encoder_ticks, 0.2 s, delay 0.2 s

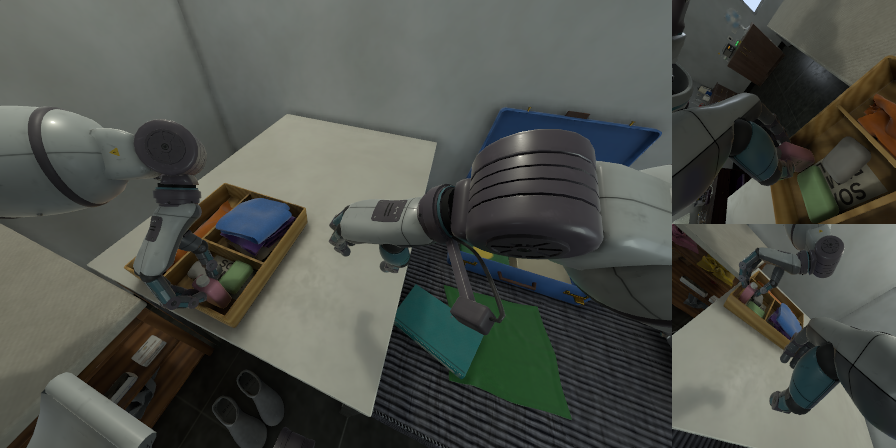R joints 110 40 -73 143 67 -67 16, 465 63 161, 22 4 -97, 12 99 7, 55, tips 22 20 153, 29 96 155, 6 96 154. L joints 123 91 -97 137 -59 100 43, 327 355 86, -1 -28 -96, 100 -1 0, 25, tips 21 -33 153, 29 -78 155, 6 -79 154. Torso joints 332. Base. Head 22 49. Camera 237 29 499, 61 25 -75, 37 -93 0
3298,2504,1216,3669,2807,1286,2230,55,22,20,153,29,96,155,6,96,154,3446,3082,939,3612,1375,3191,2533,25,21,-33,153,29,-78,155,6,-79,154,332,0,0,2048,2298,2602

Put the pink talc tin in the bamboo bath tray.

3298,2504,1215,3669,2807,1286,2230,55,21,20,153,29,96,155,6,95,154,3443,3081,937,3611,1371,3188,2531,10,22,-48,149,30,-67,151,6,-75,152,332,0,0,2048,2298,2601
